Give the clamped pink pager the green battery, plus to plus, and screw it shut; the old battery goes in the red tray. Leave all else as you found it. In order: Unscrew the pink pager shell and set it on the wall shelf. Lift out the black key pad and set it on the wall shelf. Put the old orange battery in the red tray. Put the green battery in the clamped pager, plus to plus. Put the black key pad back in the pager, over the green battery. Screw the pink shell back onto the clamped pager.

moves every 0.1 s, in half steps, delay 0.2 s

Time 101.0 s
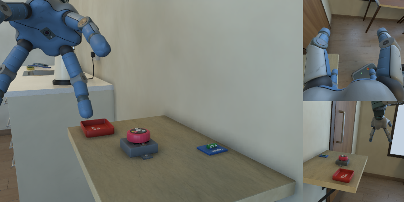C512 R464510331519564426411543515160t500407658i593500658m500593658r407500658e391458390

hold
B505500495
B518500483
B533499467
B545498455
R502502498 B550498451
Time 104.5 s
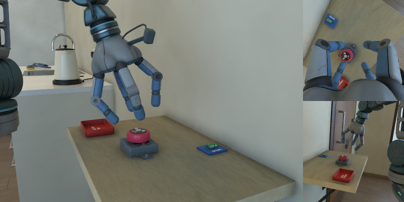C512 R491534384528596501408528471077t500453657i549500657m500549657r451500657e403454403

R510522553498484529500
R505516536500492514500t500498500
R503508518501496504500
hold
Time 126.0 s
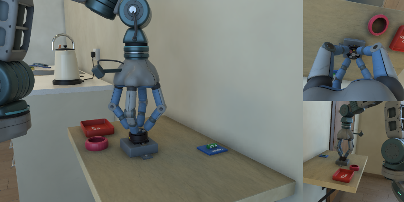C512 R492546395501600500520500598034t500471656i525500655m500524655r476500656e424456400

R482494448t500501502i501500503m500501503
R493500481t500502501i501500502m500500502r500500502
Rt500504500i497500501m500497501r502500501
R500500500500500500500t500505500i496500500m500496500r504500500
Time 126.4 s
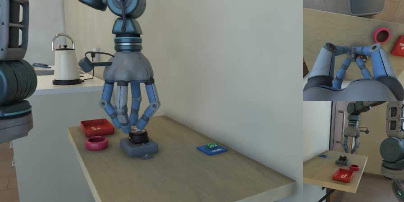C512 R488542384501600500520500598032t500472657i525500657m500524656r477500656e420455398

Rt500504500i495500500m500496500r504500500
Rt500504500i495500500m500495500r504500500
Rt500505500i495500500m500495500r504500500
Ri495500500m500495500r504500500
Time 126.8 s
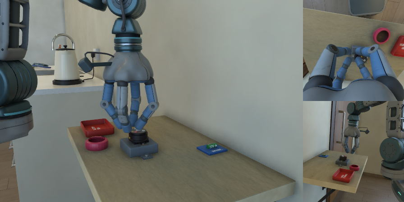C512 R488542384501600500520500598023t500478657i521500657m500520657r481500657e420455398

Rt500505500i495500500m500495500r504500500
Rt500505500i495500500m500495500r504500500
Rt500505500i495500500m500495500r504500500
Rt500505500i495500500m500495500r504500500
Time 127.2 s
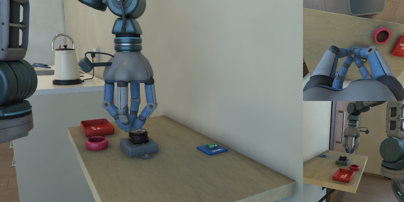C512 R488542384501600500520500598011t500484657i515500657m500514657r485500657e420455398

Rt500505500i495500500m500495500r505500500
Rt500505500i494500500m500494500r505500500
R500500502t500489499i510500499m500511499r490500499
R501500504t500480499i523500498m500524498r478500499
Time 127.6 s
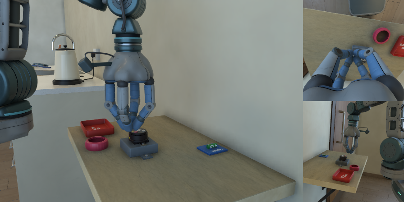C512 R488542384501600500520500598004t500488658i512500658m500511658r488500658e420455398

R503500506500502500500t500473499i531500498m500532498r470500499
R503500508500504500500t500477500
R504500512500506500500
R504500516500508500500i505500500m500505500
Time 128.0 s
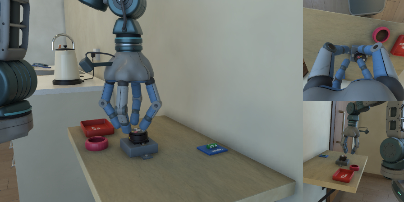C512 R489542385501600500521500598050t500466658i535500658m500535658r466500658e420455398

R507500517500512500500
R507502519500514500500
R507502521500514500500
R507500521500514500500
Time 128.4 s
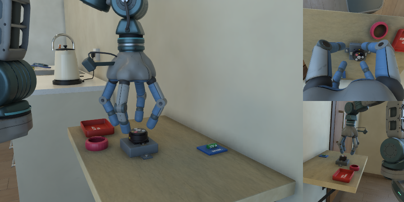C512 R490542388501600500527500596068t500456658i543500657m500543657r457500658e421455398

R507500519500512500500
R507500517500512500500
R506502515500510500500
R506502513500506500500
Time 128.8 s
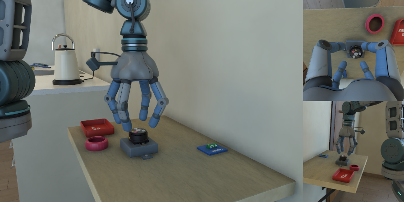C512 R491542393500600500537500593068t500456658i543500657m500543658r457500658e422455399

R503500510502504500500
R503498508
R501500504500502500500
hold
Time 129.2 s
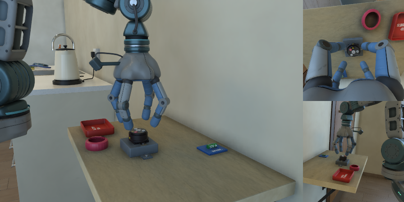C512 R492542395500600500541500591068t500456658i543500657m500543658r457500658e423456400

R500500500
hold
hold
R500510500
R500520500
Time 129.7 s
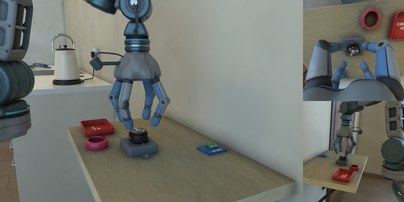C512 R492542396500600500542500591068t500456658i543500657m500543658r457500658e423456400

R500528500
R500532500
R500528500
R500522500
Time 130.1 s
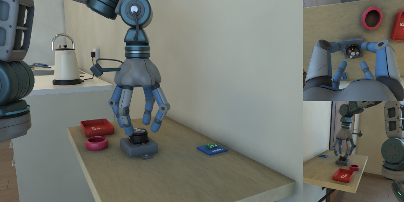C512 R492547396500600500542500591068t500456658i543500657m500543658r457500658e424456400

hold
hold
R500500500
Rt500505500i495500500m500495500r505500500
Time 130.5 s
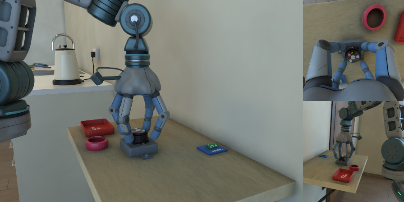C512 R492550396500600500542500591068t500456658i543500657m500543658r457500658e426457400

hold
Rt500505500i495500500m500495500r505500500
Rt500505500i495500500m500495500r505500500
Rt500505500i495500500m500495500r505500500
Rt500505500i495500500m500495500r505500500
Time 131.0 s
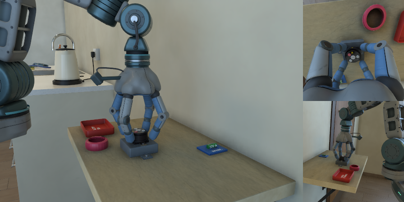C512 R492550396500600500542500591059t500461657i539500657m500539658r461500658e426457400

Rt500505500i495500500m500495500r505500500
Rt500505500i495500500m500495500r505500500
Rt500502500i495500500m500495500r505500500
Ri499500500m500499500r501500500
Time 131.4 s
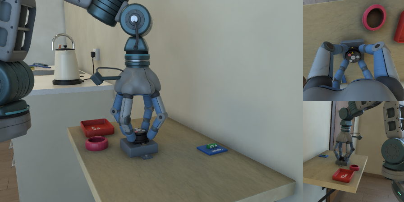C512 R492550396500600500542500591049t500466657i534500657m500534657r466500658e426457400

Rt500505498i494500497m500494497r507500497
Rt500509496i488500495m500488495r513500494
Rt500511496i484500494m500484494r517500493
Rm500485494
hold
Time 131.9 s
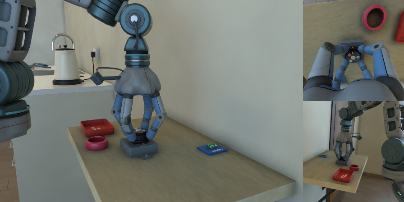C512 R492550396500600500542500591044t500469658i531500657m500531657r468500658e426457400

hold
R500490500
R500478498
R497468490
R493466479
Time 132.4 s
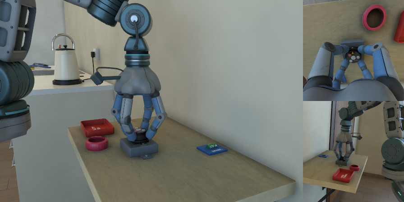C512 R492550396500600500542500591042t500469657i530500657m500530657r469500657e426456400

R485474454
R478488431500500502500
R471510415
R471528413
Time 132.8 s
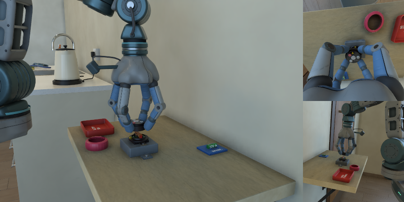C512 R491544391501600500542500591042t500470657i530500657m500530657r469500657e422455399

R475548427500500500500
R482556448
R490552471
R496540488
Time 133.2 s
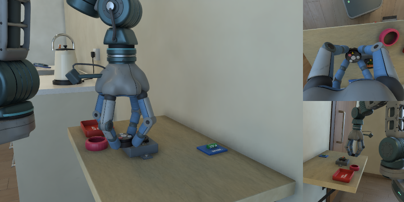C512 R485549374500600501541500591042t500470657i530500657m500530657r469500657e422455395

R499528496
R500520500t500507498i489500496m500489496r512500496
Rt500502499i496500499m500496499r504500499
Rt500499500i501500500m500501500r499500500
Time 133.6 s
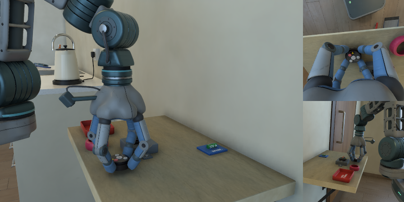C512 R484558370500600500541500591042t500470657i530500657m500530657r469500657e426456392

Rt500497500i503500500m500503500r497500500
R500502500t500495500i505500500m500505500r495500500
Rt500492500i509500500m500509500r491500500
Rt500491500i510500500m500509500r491500500
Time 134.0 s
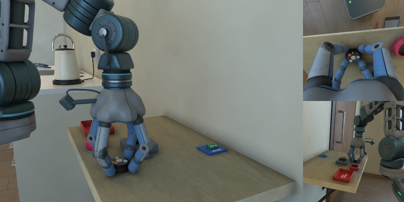C512 R484559370500600500541500591047t500467657i532500657m500533657r467500657e426456392

Rt500492500i509500500m500509500r491500500
Ri506500500
Rt500498500i501500500m500503500r499500500
Rt500506499i491500498m500493499r509500498
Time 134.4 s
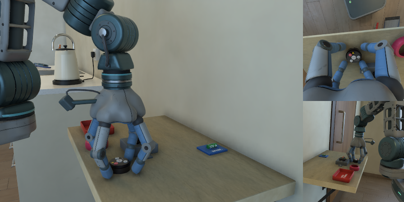C512 R484559370500600500542500591061t500458657i541500657m500539657r459500657e426456392

Rt500510498i484500496m500486497r516500496
Rt500511498i483500496m500484496r517500496
Rt500508498i488500497m500489497r512500497
R500494500t500494502i510500503m500511503r490500503
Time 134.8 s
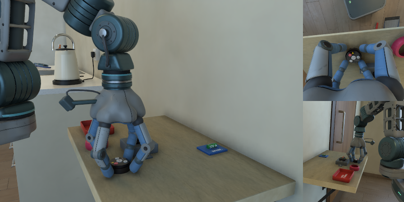C512 R483559370500600500542500591049t500464656i533500655m500532655r467500655e427456392

R500484500t500492502i512500503m500514503r488500503
R500468500t500492502i513500503m500515503r487500503
R500452502t500498501i504500501m500505501r495500501
R504446512i499500500m500499500r501500500
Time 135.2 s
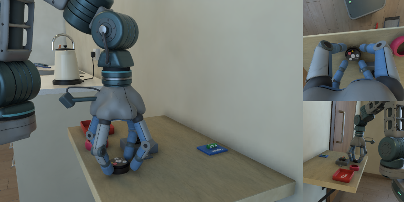C512 R483557370500600500541500591060t500460657i539500657m500539657r461500657e426455392

R508452525
R511466531
R510480527
R507492517
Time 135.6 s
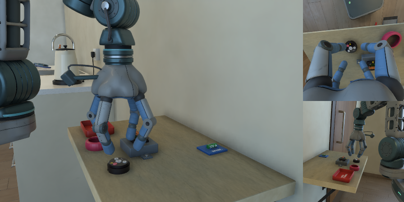C512 R485547374500600500542500591062t500460658i541500658m500541657r459500658e421455395

hold
hold
hold
hold
Rr499500500
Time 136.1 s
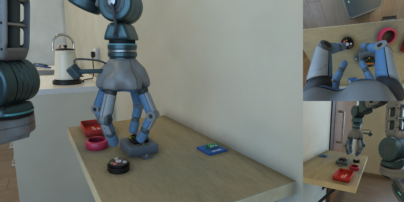C512 R486545376500600500542500591062t500460658i540500658m500540657r460500658e421455395

Rt500493502i511500502m500508502r489500502
Rt500475504i534500504m500523504r466500504
Rt500461503i565500493m500542503r435500493
Rt500460499i572500479m500543499r428500479
Rt500474497i546500482m500529497r454500482
Rt500484496i519500489m500518496r482500489
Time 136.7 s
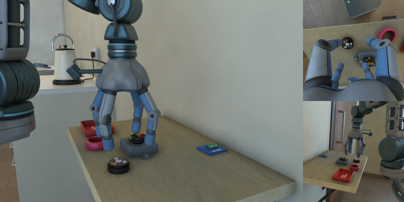C512 R486545376500600500542500591105t500436662i571500662m500560662r429500662e421455395

Ri511500491r489500491
hold
Rt500505499m500495499
R501498504500502500500t500512500m500488500
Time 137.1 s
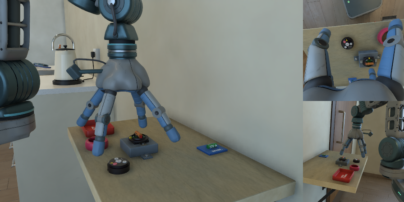C512 R486545376500600500542500591160t500407658i617500644m500592658r383500644e421455395

R503498508
R504498512500506500500t500511499m500490499
R504496512500510500500t500510499m500490499
R506496515500516500500t500511500m500489500
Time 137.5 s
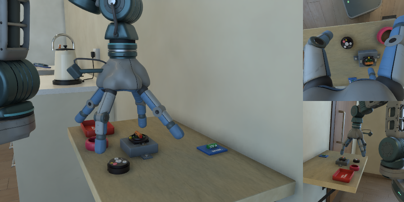C512 R486545377500600500542500591151t500415658i624500639m500585658r376500638e421455396

R507496519500522500500t500512500m500488500
R507496521500526500500t500512500m500488500
R507494523500526500500t500512500m500489500
R510496525500528500500t500512500m500489500
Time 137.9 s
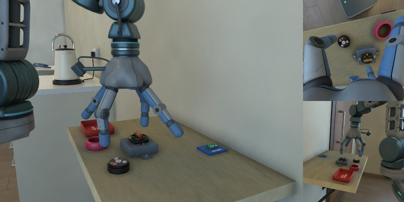C512 R487544380500600500550500586126t500428658i624500638m500573658r376500638e421455396

R510496525500528500500t500512500m500488500
R508498525500528500500t500512500m500488500
R508498525502528500500t500512492m500488500
R510498527502528500500t500512482m500488492
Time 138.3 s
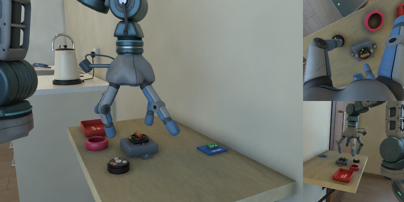C512 R489543385500600500569500573093t500446658i624500638m500558658r376500638e422455397

R510498525500528500500t500513474m500488483
R507500523500526500500t500512478m500487474
R507500519500522498500t500511487m500488476
R507502517500516500500t500510495m500489484
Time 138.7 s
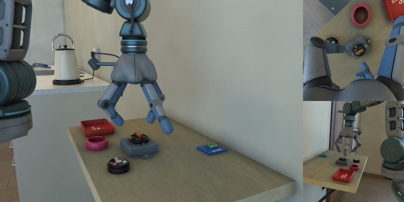C512 R491543391500600500582500557061t500463640i624500638m500543651r376500638e423455399

R504500514500512500500t500512499m500490493
R503500510500508500500t500506500m500491498
R503500508t500505500m500488500
Rt500501499m500499499
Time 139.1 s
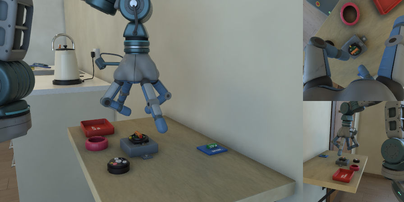C512 R492543395500600500589500546033t500477628i624500638m500529628r376500638e423456400

Rt500504498i498500501m500498497r502500501
Rt500501500i500500499m500499499r500500499
Rt500502499i498500502m500495498r502500502
Rt500502498i495500504m500493497r505500504
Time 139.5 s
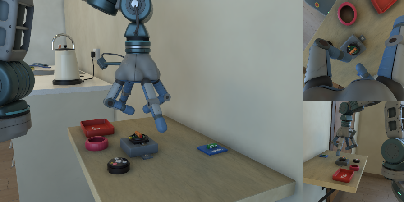C512 R492543396500600500590500544022t500481627i623500639m500522627r376500639e424456400

Rt500501500i501500499m500497501r499500499
R500506500t500502500i501500500m500499500r499500500
R500518500500502500500t500500501i503500497m500501501r497500497
R500534500t500499501i502500498m500500502
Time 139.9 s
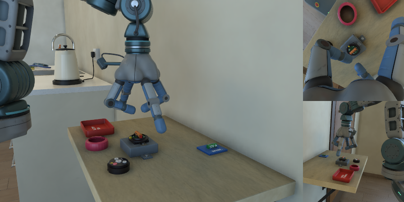C512 R492543396500600500590500544014t500484626i620500641m500517625r379500641e424456400

R500550500m500500502r499500499
R500552500
R500542500
R498530500
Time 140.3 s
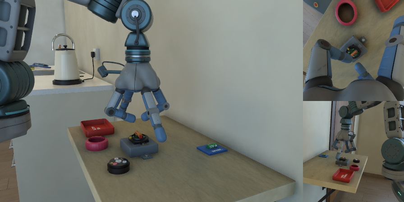C512 R492550396500600500590500544015t500483627i624500638m500517627r376500638e426457400

R498522498
R500514500
hold
R500502500
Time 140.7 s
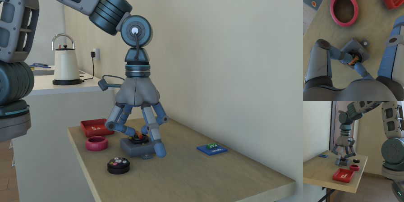C512 R492556396500600500590500544015t500483627i624500638m500517628r376500638e429457400

Rt500504501m500495500
hold
Rt500504501m500495500
Rt500505500m500498500
